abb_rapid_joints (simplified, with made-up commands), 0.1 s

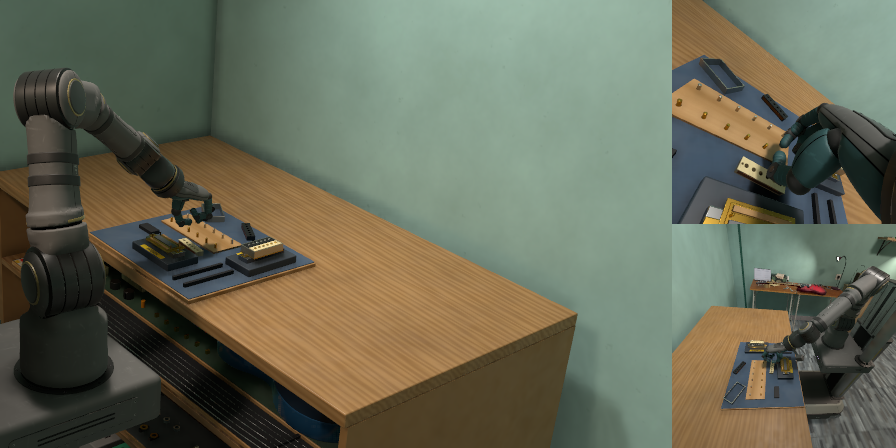R joints -85 18 -50 117 -44 25 94, 462 231 58, 15 10 -98, 96 -25 12, 1, tips 15 30 90, 16 50 92, 5 36 61. Torso joints 457. Base. Camera -618 -1243 843, 65 66 -38, 73 -67 10
MoveAbsJ [-85.4,17.7,-50.1,116.9,-44.1,25.0,93.8], v10, fine, tool0;
g_MoveTo 0.6;
Set_thumb [14.9,29.7,90.2];
Set_index [15.7,49.6,92.0];
Set_middle [4.9,36.2,61.0];
Set_torso [456.7];
Set_base [0.0,0.0,0.0];

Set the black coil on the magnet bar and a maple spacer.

MoveAbsJ [-67.4,28.0,-38.3,99.7,-26.8,32.3,77.6], v800, fine, tool0;
g_MoveTo 1.1;
Set_thumb [14.3,29.1,90.8];
Set_index [16.1,49.8,92.1];
Set_middle [4.8,36.4,61.3];
Set_base [0.0,-0.1,0.0];
